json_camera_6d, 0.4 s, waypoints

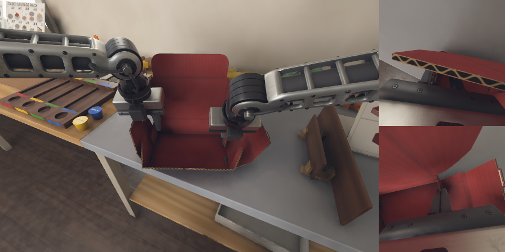R 104 22 488, 2 36 93, 100 2 -3, 2. L -110 0 484, 6 61 79, 100 -2 -7, 34. Base. Head 2 41. Camera 381, 0 -76 -65
{"right": {"position": [0.104, 0.022, 0.488], "rotation": [0.029, -0.933, 0.358, 0.999, 0.021, -0.026], "gripper": 0.002}, "left": {"position": [-0.110, 0.000, 0.484], "rotation": [0.028, -0.795, 0.606, 0.998, -0.017, -0.068], "gripper": 0.034}, "base": [0.000, 0.000, 0.000], "head": [0.036, 0.715]}

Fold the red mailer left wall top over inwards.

{"right": {"position": [0.104, 0.023, 0.490], "rotation": [0.024, -0.931, 0.363, 1.000, 0.018, -0.022], "gripper": 0.000}, "left": {"position": [-0.106, 0.000, 0.484], "rotation": [0.031, -0.797, 0.604, 0.999, 0.018, -0.028], "gripper": 0.000}, "base": [0.000, 0.000, 0.000], "head": [0.036, 0.715]}
